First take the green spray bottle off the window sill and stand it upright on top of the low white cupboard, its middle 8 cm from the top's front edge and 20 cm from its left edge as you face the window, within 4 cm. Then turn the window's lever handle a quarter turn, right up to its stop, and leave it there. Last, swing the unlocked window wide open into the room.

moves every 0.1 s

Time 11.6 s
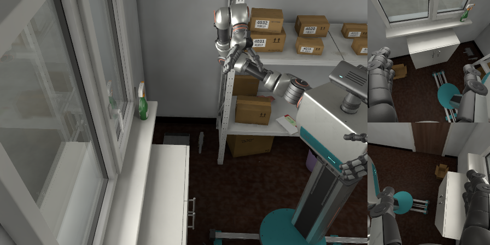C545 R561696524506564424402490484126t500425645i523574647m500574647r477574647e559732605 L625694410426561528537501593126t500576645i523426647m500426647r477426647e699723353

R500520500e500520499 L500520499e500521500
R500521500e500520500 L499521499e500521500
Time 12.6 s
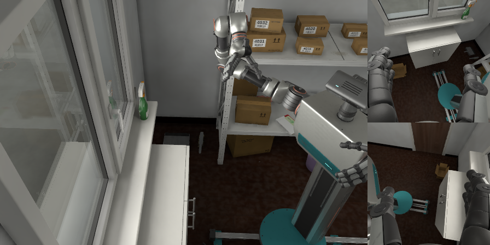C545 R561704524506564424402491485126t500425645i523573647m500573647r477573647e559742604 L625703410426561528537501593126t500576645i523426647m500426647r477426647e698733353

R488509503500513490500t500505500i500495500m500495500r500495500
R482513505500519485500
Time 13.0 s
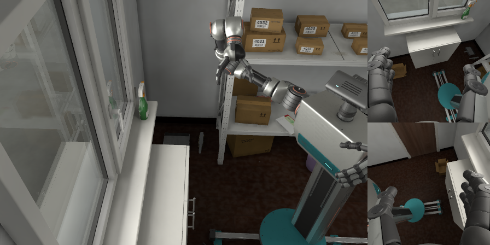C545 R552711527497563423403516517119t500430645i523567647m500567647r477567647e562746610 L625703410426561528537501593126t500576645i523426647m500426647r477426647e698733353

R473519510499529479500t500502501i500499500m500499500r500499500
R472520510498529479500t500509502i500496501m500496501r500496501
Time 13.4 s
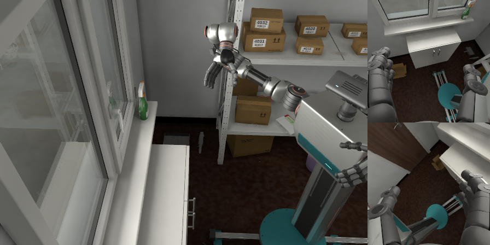C545 R539719532483564425430546554113t500435646i523565647m500565647r477565647e567750618 L625703410426561528537501593126t500576645i523426647m500426647r477426647e698733353

R472521513495529481500t500498498i500501499m500501499r500501499
R472522515495529481500t500502500i500499500m500499500r500499500
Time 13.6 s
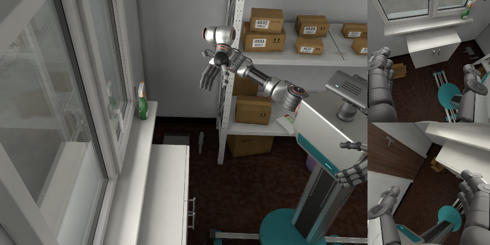C545 R535723534478563426445555563111t500436646i523564648m500564648r477564648e570753622 L625703410426561528537501593126t500576645i523426647m500426647r477426647e698733353

R472522516494530481500t500507501i500496500m500496500r500497500
R472523516493530481500t500498499i500501499m500501499r500501499
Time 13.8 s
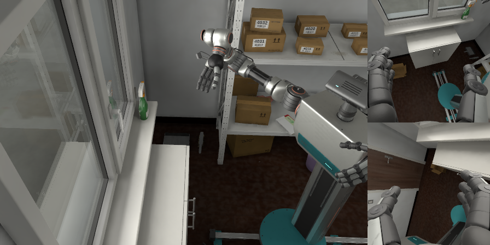C545 R526729539469564430476566571107t500438647i523563647m500563647r477563647e573754625 L625703410426561528537501593126t500576645i523426647m500426647r477426647e698733353

R472524517493530481500
R472524519492530482500
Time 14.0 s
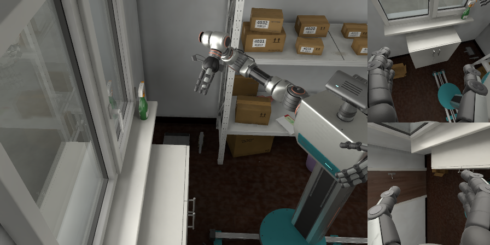C545 R520735543463565434503572569112t500435646i523565647m500565647r477565647e576756627 L625703410426561528537501593126t500576645i523426647m500426647r477426647e698734353

R472525520491530483500t500497499r500501500
R472526521491530484500
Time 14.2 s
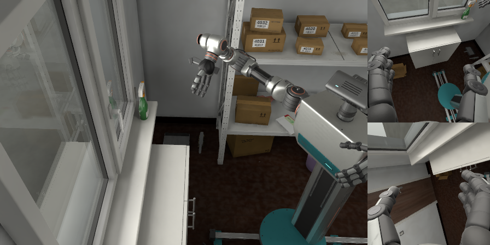C545 R514740547457566438528575560114t500434645i523565646m500565646r477566646e579757630 L625703410426561528537501593126t500576645i523426647m500426647r477426647e698734353

R472527522490531485500
R473528523489531485500
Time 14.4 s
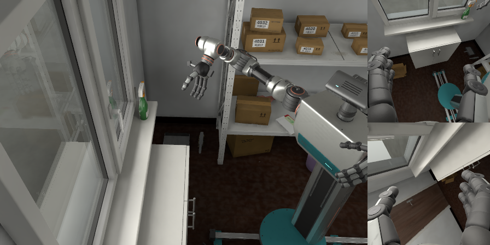C545 R507747553450566444549575545114t500433645i523565646m500565646r477566647e581758632 L625703410426561528537501593126t500576645i523426647m500426647r477426647e698734353

R474527524489531486500
R474528526488531487500
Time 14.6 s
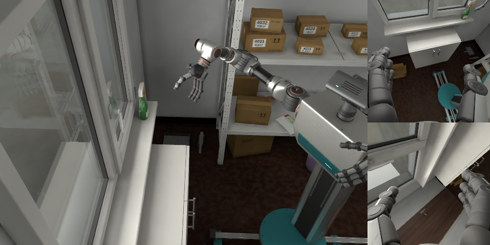C545 R503751557446567449562573530114t500433645i523565646m500565646r477566647e584759634 L625703410426561528537501593126t500576645i523426647m500426647r477426647e698734353

R474529527487531488500
R475530528487531489500
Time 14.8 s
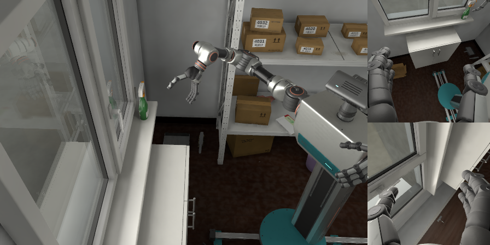C545 R495759565440567457575567500114t500433645i523565646m500565646r477566647e586760636 L625703410426561528537501593126t500576645i523426647m500426647r477426647e698734353

R476531529486531490500
R476531530485532491500
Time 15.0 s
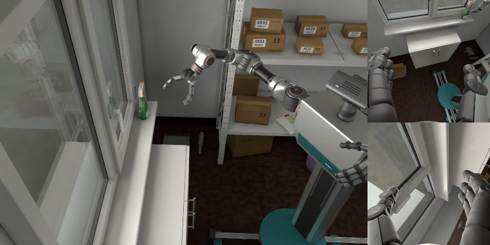C545 R490766571435568465576560475114t500433645i523565646m500565646r477566647e588760637 L625703410426561528537501593126t500576645i523426647m500426647r477426647e698734353

R477532531485532492500
R478533532485532493500
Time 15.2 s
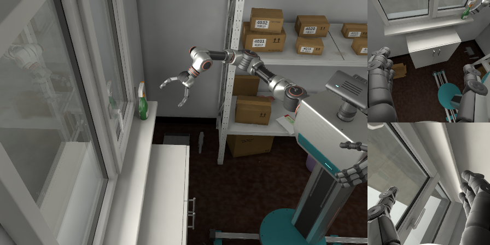C545 R485774579432568473570551450114t500433645i523565646m500565646r477566647e590760638 L625703410426561528537501593126t500576645i523426647m500426647r477426647e698734353

R479533533484532494500
R480534534484531495500
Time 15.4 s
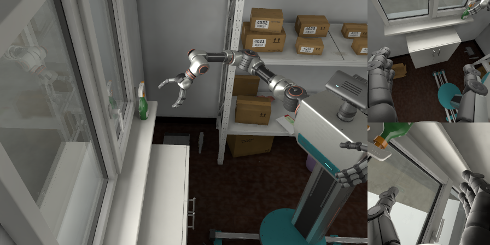C545 R481779584430568480561543433114t500433645i523565646m500565646r477566647e591761638 L625703410426561528537501593126t500576645i523426647m500426647r477426647e698734353

R481535535483531496500
R482536536483532498500
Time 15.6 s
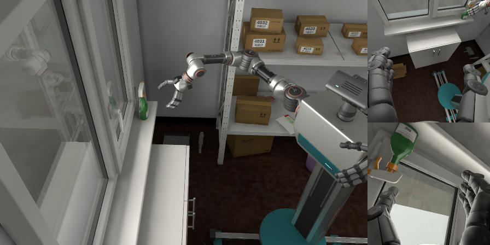C545 R476789595428568490539528412114t500433645i523565646m500565646r477566647e591761639 L625703410426561528537501593126t500576645i523426647m500426647r477426647e698734353

R483536537483531499500
R485535536483529500500
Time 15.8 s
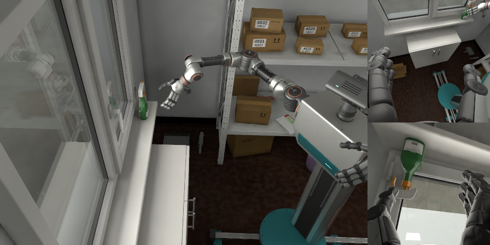C545 R472797603426568498517516403114t500433645i523565646m500565646r477566647e591761639 L625703410426561528537501593126t500576645i523426647m500426647r477426647e698734353

R488532533485527501500
R491524524489520501500
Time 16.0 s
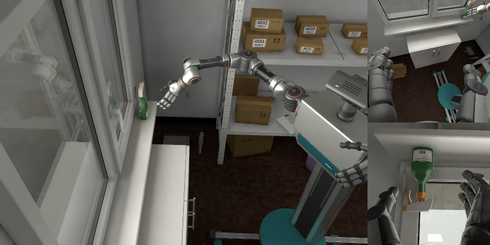C545 R470804610426567505498505400114t500433645i523565646m500565646r477566647e590762638 L625703410426561528537501593126t500576645i523426647m500426647r477426647e698734353

R494516515492513501500
R498508507
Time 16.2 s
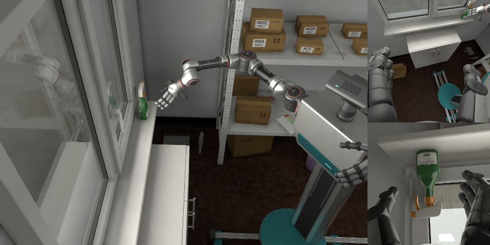C545 R469806612426567507491501400114t500433645i523565646m500565646r477566647e590762638 L625703410426561528537501593126t500576645i523426647m500426647r477426647e698734353

R500502502499502500500
hold
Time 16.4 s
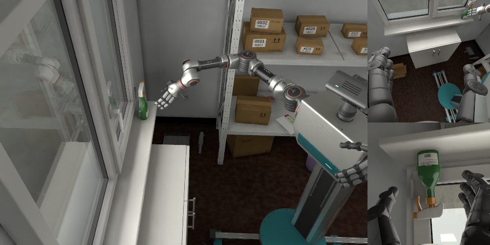C545 R469807613426567507490500401114t500433645i523565646m500565646r477566647e590762638 L625703410426561528537501593126t500576645i523426647m500426647r477426647e698734353

hold
R495504500t500504500i500496500m500496500r500497500
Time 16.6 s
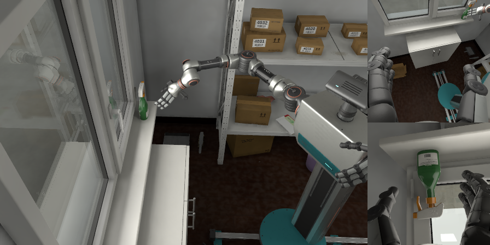C545 R469807613426567508490500401114t500433645i523565646m500565646r477566647e590762638 L625703410426561528537501593126t500576645i523426647m500426647r477426647e698733353

R488510501t500506500i500494500m500494500r500495500
R481517502i500494500m500494500r500495500
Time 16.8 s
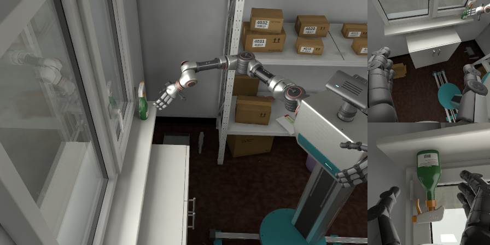C545 R465810613426567507490500401106t500437645i523561646m500561646r477562647e587763637 L625703410426561528537501593126t500576645i523426647m500426647r477426647e698734353

R475522502i500494500m500494500r500495500
R473524502r500495500
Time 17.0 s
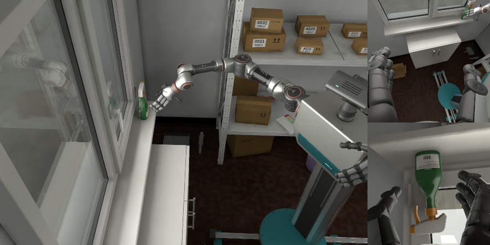C545 R459815614426567507490500401101t500439645i523558646m500558646r477559647e583766633 L625703410426561528537501593126t500576645i523426647m500426647r477426647e698733353

R473524502t500502500
R475522503t500503500
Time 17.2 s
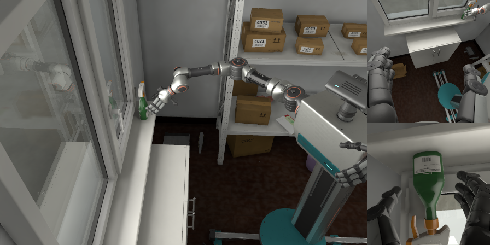C545 R453820614426567507490500401099t500440645i523557646m500557646r477557647e578769629 L625703410426561528537501593126t500576645i523426647m500426647r477426647e698733353

R479519502t500499500i500499500m500499500
R483515502t500503501i500497501m500497501r500497501
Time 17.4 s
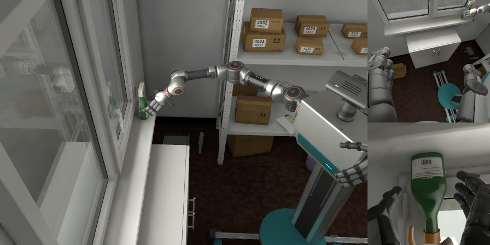C545 R449824615426567507490500401098t500440645i523556646m500556646r477557647e574772625 L625703410426561528537501593126t500576645i523426647m500426647r477426647e698733353

R485513502t500502500i500499500m500499500r500499500
R488511501
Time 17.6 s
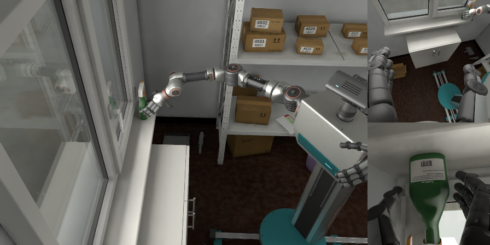C545 R446827615426567507490500401095t500442645i523555647m500555647r477555647e571774622 L625703410426561528537501593126t500576645i523426647m500426647r477426647e698733353

R490509500i500501500m500501500
R494505501
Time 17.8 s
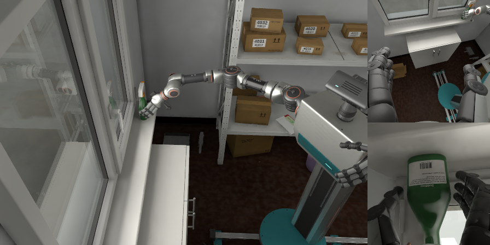C545 R444829615426567507490500401095t500442645i523555647m500555647r477555647e569776620 L625703410426561528537501593126t500576645i523426647m500426647r477426647e698733353

hold
hold
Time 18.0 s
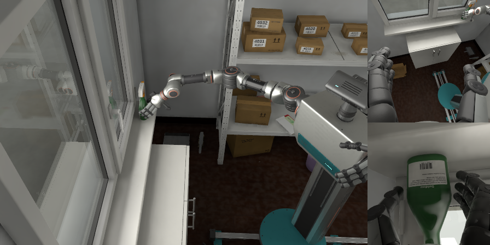C545 R444829616426567507490500401096t500442645i523556647m500556647r477556647e568776619 L625703410426561528537501593126t500576645i523426647m500426647r477426647e698733353

Rt500503500i500497500m500497500r500498500
Rt500505500i500495500m500495500r500495500
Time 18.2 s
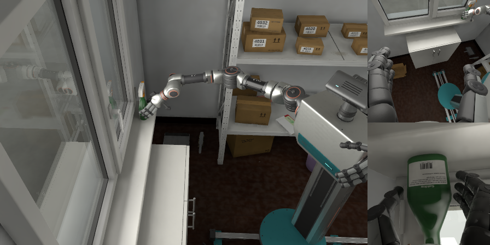C545 R444829616426567507490500401093t500444645i523555647m500555647r477555647e568776619 L625703410426561528537501593126t500576645i523426647m500426647r477426647e698733353

Ri500495500m500495500
Ri500495500m500495500r500495500
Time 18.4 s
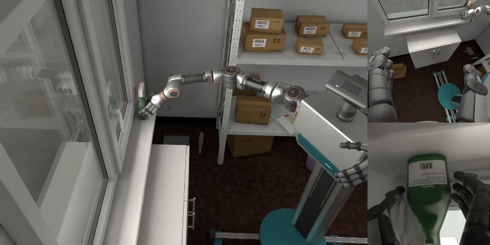C545 R444829616426567507490500401088t500446645i523552647m500552647r477552647e568776619 L625703410426561528537501593126t500576645i523426647m500426647r477426647e698733353

Rt500502500i500495500m500495500r500495500
Rt500502500i500495500m500495500r500495500
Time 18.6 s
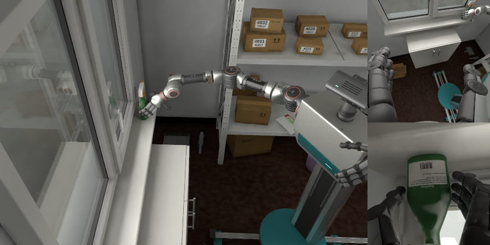C545 R444829616426567507490500401084t500447645i523548647m500549647r477548647e568776619 L625703410426561528537501593126t500576645i523426647m500426647r477426647e698734353

Rt500503500i500495500m500495500r500495500
Rt500504500i500495500m500495500r500495500
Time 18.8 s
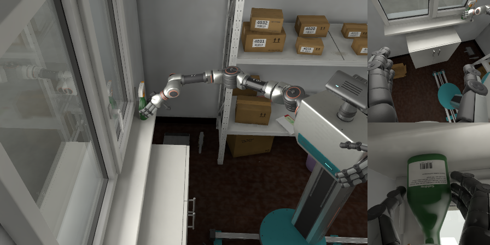C545 R444829616426567507490500401080t500448645i523546647m500546647r477546647e568776619 L625703410426561528537501593126t500576645i523426647m500426647r477426647e698734353

Rt500504500i500495500m500495500r500495500
Rt500504500i500495500m500501500r500495500
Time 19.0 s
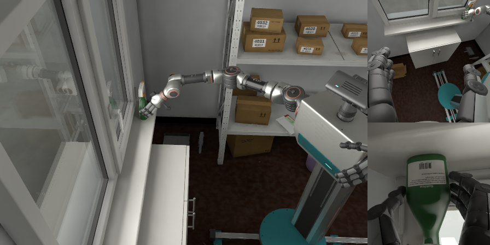C545 R444829615426567507490500401077t500450645i523544647m500545647r477544647e568776619 L625703410426561528537501593126t500576645i523426647m500426647r477426647e698734353

Rt500504500i500495500m500501500r500495500
Rt500499500i500495500r500501500
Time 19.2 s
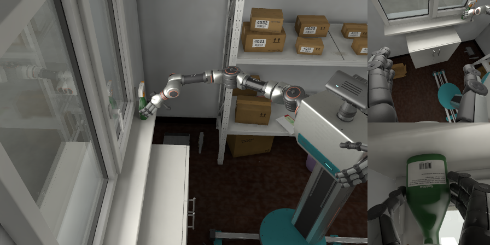C545 R444829616426567507490500401077t500451645i523541647m500546647r477543647e568776619 L625703410426561528537501593126t500576645i523426647m500426647r477426647e698734353

Rt500499500i500495500
Ri500499500
Rt500508500i500498500m500497500r500496500
Rt500516499i500495500m500493500r500493500
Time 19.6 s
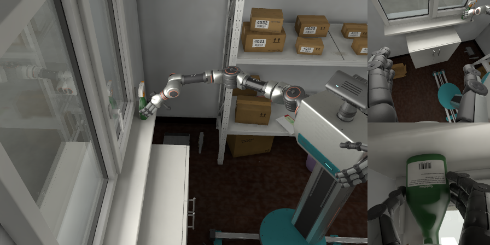C545 R444829616426567507490500401076t500451645i523539647m500545647r477543647e568776619 L625703410426561528537501593126t500576645i523426647m500426647r477426647e698734353

R501499500t500520498i500492499m500491500r500490499
R503492499i500491499
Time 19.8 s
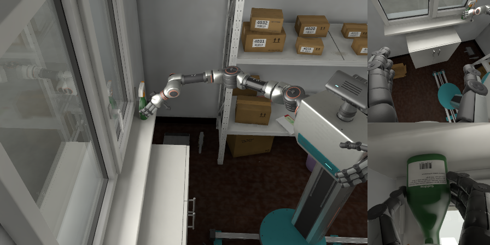C545 R444829616426567507490500401074t500453645i523539647m500545647r477543647e569776620 L625703410426561528537501593126t500576645i523426647m500426647r477426647e698734353

R506485499t500518498i500490498m500490499r500489499
R507480499
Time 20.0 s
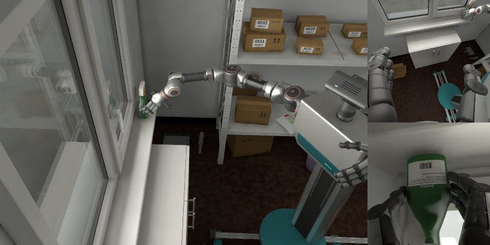C545 R445826616426567508490500401074t500453645i523538646m500544647r477543647e570774621 L624703410426561528537501593126t500576645i523426647m500426647r477426647e698734353

R508480499i500490499
R505486500
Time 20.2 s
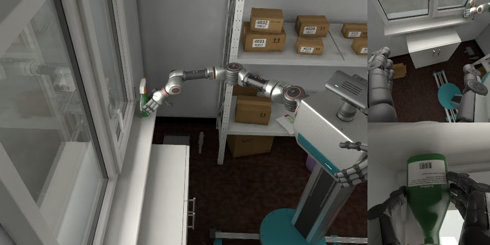C545 R446822615426567508490500401074t500453645i523538646m500544646r477543647e571773623 L625703410426561528537501593126t500576645i523426647m500426647r477426647e698733353

hold
hold
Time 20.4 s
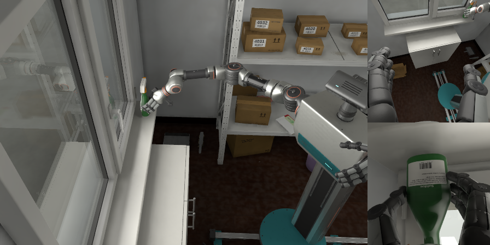C545 R447821616426567507490500401074t500453645i523538647m500544646r477543647e571772623 L625703410426561528537501593126t500576645i523426647m500426647r477426647e698733353

hold
R505498491500499500500
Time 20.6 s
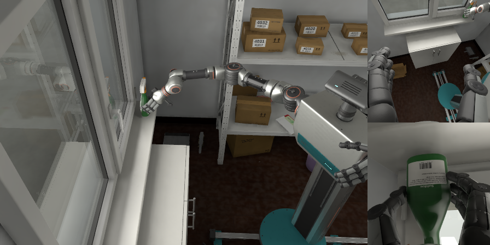C545 R447822615426567507490500401074t500453645i523538647m500544646r477543647e571772623 L624703410426561528537501593126t500576645i523426647m500426647r477426647e698733353

R511497481500498501500
R516496469501496501500
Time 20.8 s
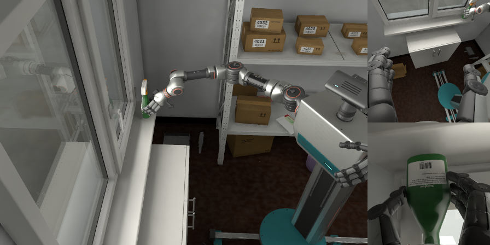C545 R448822612426567506491500400074t500453645i523538647m500544646r477543647e573772624 L624703410426561528537501593126t500576645i523426647m500426647r477426647e698733353

R520497459500495500500
R522497453500495500500
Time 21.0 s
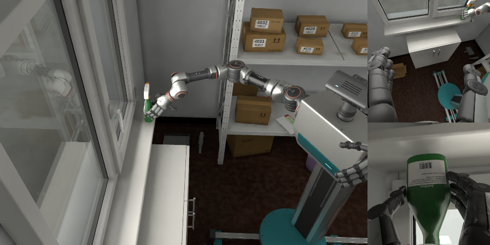C545 R453821603426567504495500400074t500453645i523538647m500544646r477543647e574771626 L625703410426561528537501593126t500576645i523426647m500426647r477426647e698733353

R523497452500495500500
R523498451500494500500
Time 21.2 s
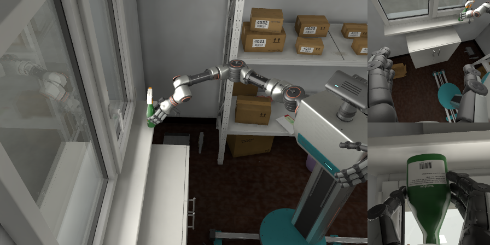C545 R459821589425567500500500400074t500453645i523538647m500544646r477543647e575770627 L625703410426561528537501593126t500576645i523426647m500426647r477426647e698733353

R523498451500494499500
R523498451500494499500e496497497
